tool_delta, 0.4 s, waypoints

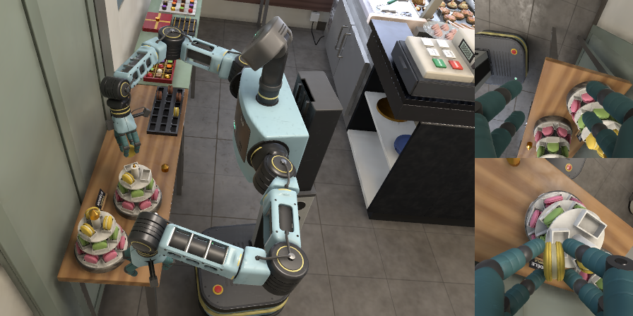R -249 990 932, 14 97 -20, 51 -25 -82, 16, tips 19 -16 131, 19 16 131, -19 17 132, -19 -17 131. L -120 962 509, -6 98 20, -96 0 -28, 63, tips 19 40 131, 19 -40 131, -19 -40 131, -19 40 131. Base. Camera 1203, 8 73 68, 99 -11 0

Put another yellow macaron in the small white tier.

R490511515499498501485t500503499i500495498m500494498r500505499 L499499500500500501500t500500500i500500500m500500500r500500500 B500500500
